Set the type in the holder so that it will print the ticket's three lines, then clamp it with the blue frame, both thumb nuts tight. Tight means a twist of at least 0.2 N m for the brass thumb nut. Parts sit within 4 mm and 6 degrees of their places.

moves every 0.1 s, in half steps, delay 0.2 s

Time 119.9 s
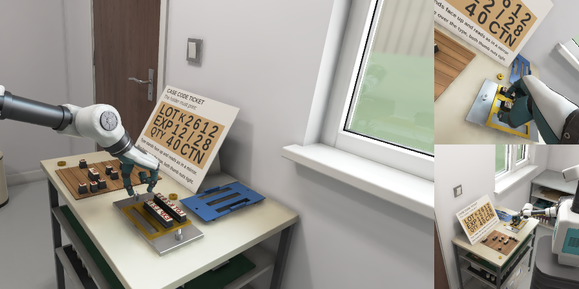C520 R458597425499600500585501553021t515522624i516572626m507544571r490540563l478540556e378521366

R440498531500572498500m500500501l500500502
R443498529500574498500
R443500529500574500500r500500501
R443500529500572500500l501500501
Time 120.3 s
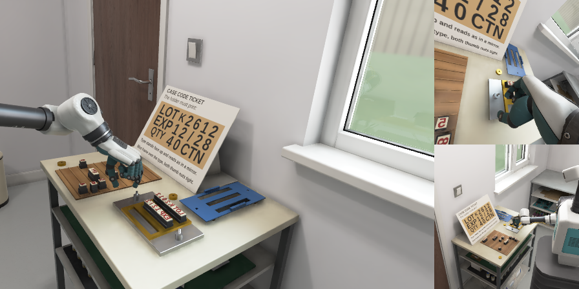C520 R447597431500600500599500511021t515522624i516572626m507543574r490540565l478540558e370530367

R440502531500572502500l501499501
R438502530500574502500
R436500532500570502500
R436502532498564502500
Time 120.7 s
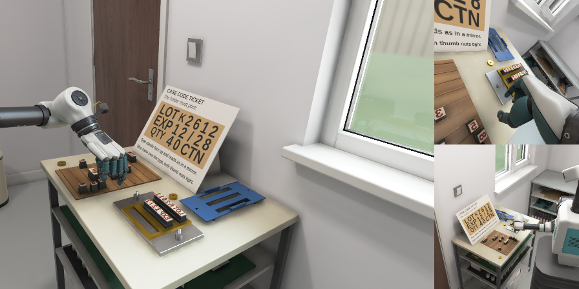C520 R436597436500600501593500464021t515522624i516572626m507543574r490540566l479539559e360542381

R438504530498552502500
R451510524500538502500
R467514515500522500500
R485512508500510500500
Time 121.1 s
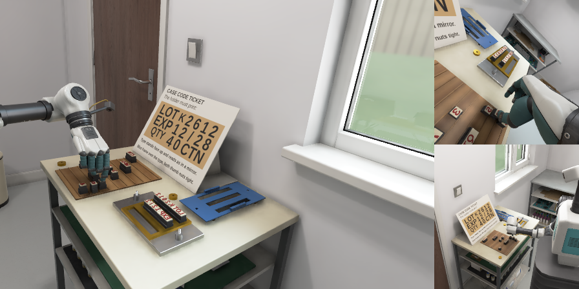C520 R424598441500600500572500430021t515522624i516572626m507543574r490540566l479539560e352548398

hold
hold
hold
hold
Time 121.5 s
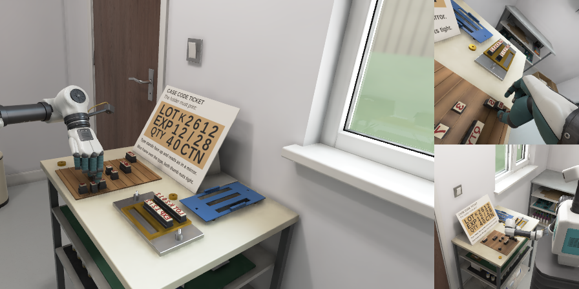C520 R422600443500600500566500425021t515522624i516572626m507543574r490540566l479539560e350549402

hold
R500498500
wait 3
R496514497500502500500t500507500i500492500
R494528497498504500500t500511500i500488500
R494530497t500511500i500488500
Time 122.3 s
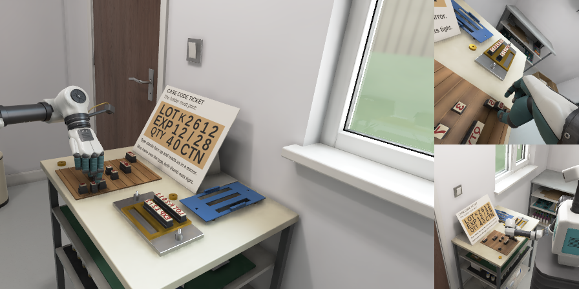C520 R422600443500600500567500425021t515522624i516572626m507543574r490540566l479539560e350549402

R498514502t500503500i500496499
Rt500507498i501492497m500500498r500501498l500500498
R498500500t501512496i502488495m500500497r500500497
R498498500t501514496i502487496l501500497
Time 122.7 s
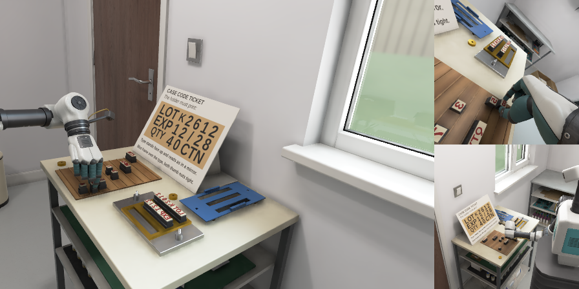C520 R421605442500600500565500424006t515531625i515561626m507543574r490540566l479539560e349549403

Rm500500497r500500497l501501497
Rm500500497r500500497
Rm500500497r500500497l500500498
Rm500500497r500500497l500500498
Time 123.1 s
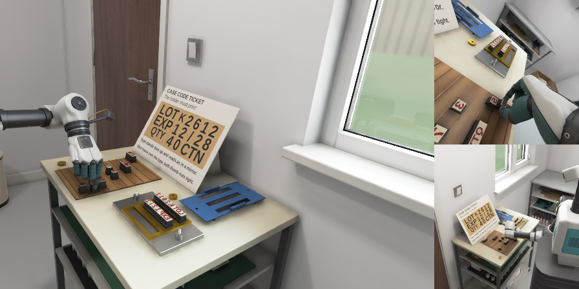C520 R421605442500600500565500424004t515533624i516560625m507544571r490540563l479539557e349549403

R498492500
R498482500m500500497r500501497l500501498
R498470500
R498456502m500500497l500501498
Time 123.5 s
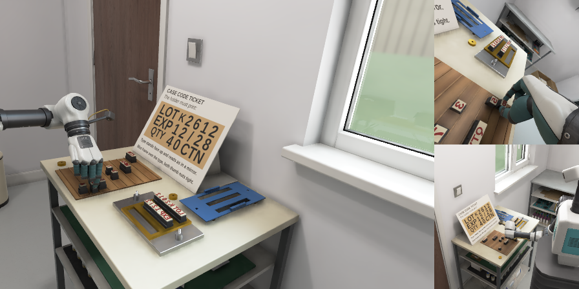C520 R421605442500600500565500424004t515533624i516560625m507544568r490540560l479540554e349549403

R500452500500498500500m500500497r499501498
R504454499500494500500
R519466493500482500500
R539478484500464500500
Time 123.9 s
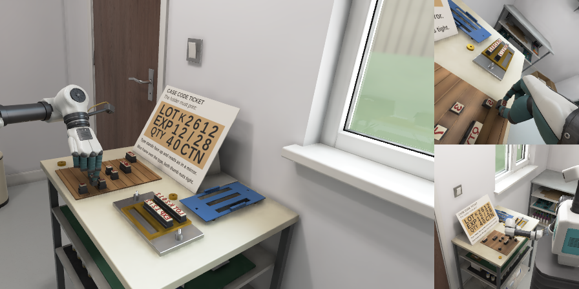C520 R421598442500600500566500424004t515533624i516560625m507544564r490541557l478541552e350549402

R554488479500448500500m500501499r500502499l500501499
R558492477500438500500
R554494481500434500500
R550496482500432500500
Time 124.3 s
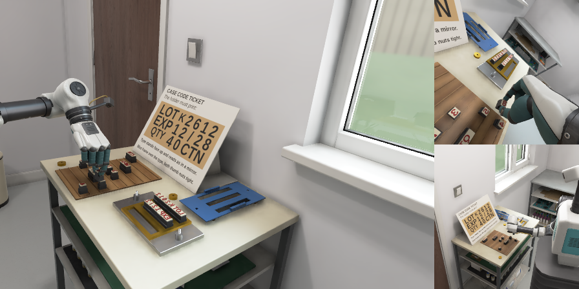C520 R428594440500600500579500439004t515533624i516560625m507544563r490542556l478541551e354547394

R545496483500434500500
R545496483500434500500
R545496483502434498500
R547496483502434498500
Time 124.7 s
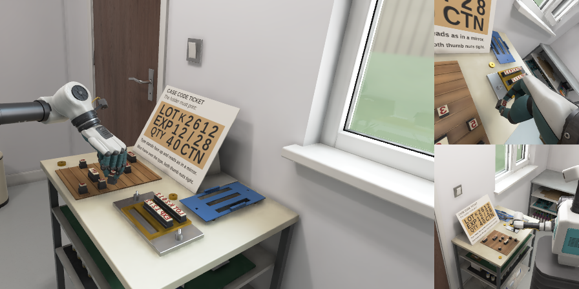C520 R438594436500600499598500479005t515533624i516560625m507545562r490543556l478542551e362540379

R548496482502434500500
R550496482500434500500
R552498480500436500500
R554498479502440500500
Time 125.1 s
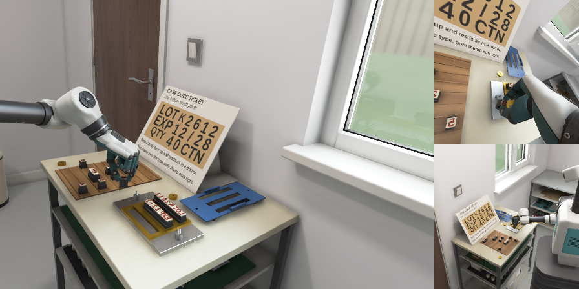C520 R447594432500600500597500523005t515533624i516560625m507545562r490543556l478542551e371529367

R552504480502450500500
R544516481500464498500
R531528487500478498500
R513530492
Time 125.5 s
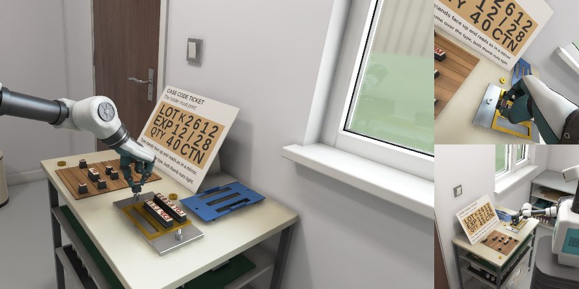C520 R458594428499600500581501559005t515533624i516560625m507545562r490543556l478542551e379520365

R504518499
R498508500
hold
hold
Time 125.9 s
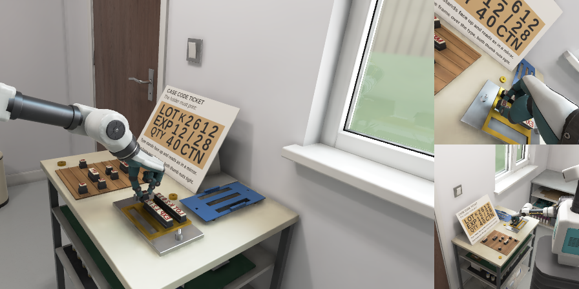C520 R462600426500600500575500566005t515533624i516560625m507545562r490543556l478542551e380523370

hold
R498498500
R502500498
R505500497
R505502497
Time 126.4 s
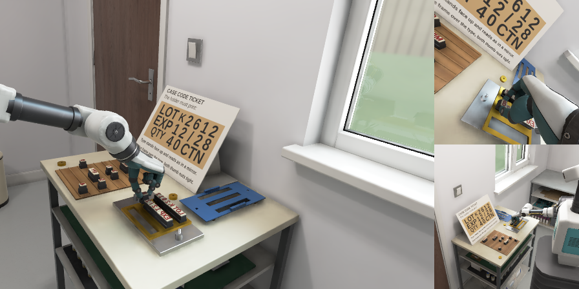C520 R462600426500600500575500566005t515533624i516560625m507545562r490543556l478542551e380523371

R500506498
R498508500
R498508502
R498506502
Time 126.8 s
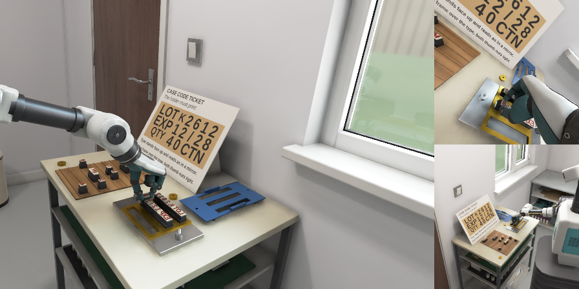C520 R463602425500600500575500566005t515533624i516560625m507545562r490543556l478542551e380524372

R496508499
R498504502t502513495i502489496
hold
hold
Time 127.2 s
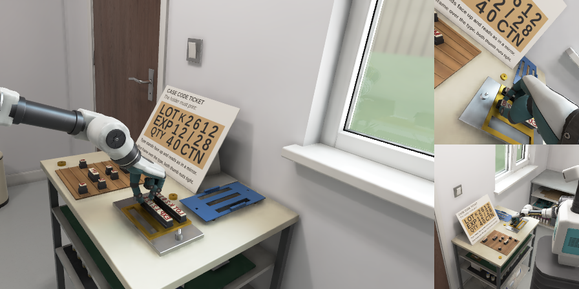C520 R463604425500600500575500566005t515533624i516559625m507545562r490543556l478542551e379525374

hold
R498496502t501511497i501491497
Rt500505499i500496499
R498494502t500499500i500501500
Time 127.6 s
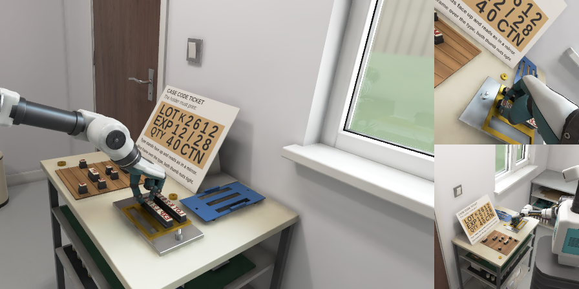C520 R463604425500600500575500566005t516533623i516560625m507545562r490543556l478542551e379525374

R498490502t500497500i500503500
R496478501t500496500i500505500
R491464505t500491500i500510500m500499504r500498504l500499503
R468460521r500499504
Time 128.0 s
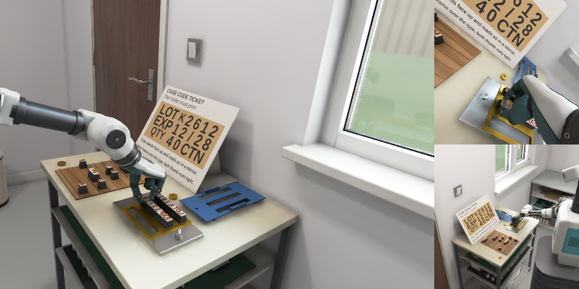C520 R463603425500600500575500566008t515531624i516562625m507545562r490543556l478542551e379525374

R441466541m499499506r500498507l501498506
R417480559m499500506r500500504l501499503
R406490568m500500506r500500504l501498503
R401498571t500500501m500500505r500500502l501499503
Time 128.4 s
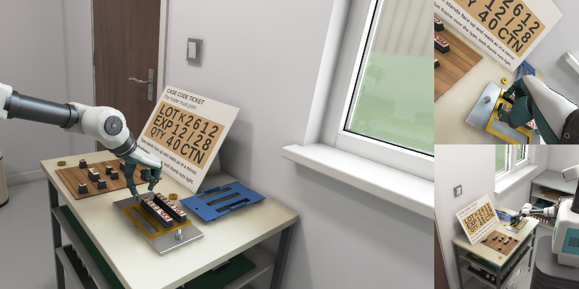C520 R459597429500600500575500566020t515523624i516571625m507544566r490542560l478541554e379522368

R403500569r500500502
R403502569i499500500m500500502r500500502l500500502
R405500570r500499501
R408500568r500499501l500500501
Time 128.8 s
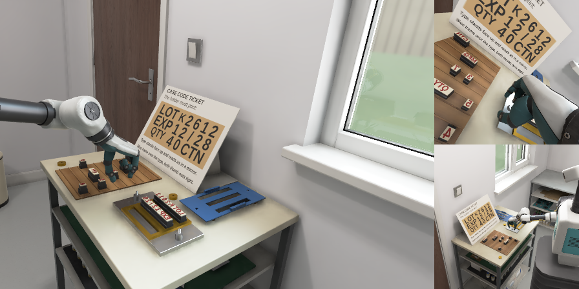C520 R440597442500600500575500566021t515522624i516572625m506543573r490541564l479539558e371529366

R415500563r500499501
R426502555
R440504545
R461510528
